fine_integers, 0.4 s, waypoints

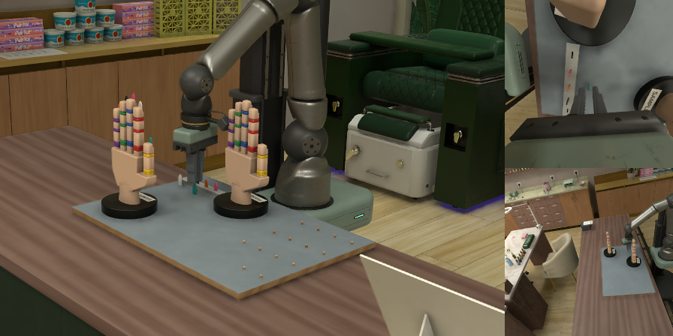R 23 -352 58, -1 0 -100, 24 -97 0, 13. Base. Camera 1435 -1541 670, -68 66 -30, 69 72 3
2321,-35238,5783,31165,3727,-89,1323,0,0,0

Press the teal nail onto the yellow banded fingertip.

2316,-35264,4508,31191,3673,-93,1323,1,-1,0
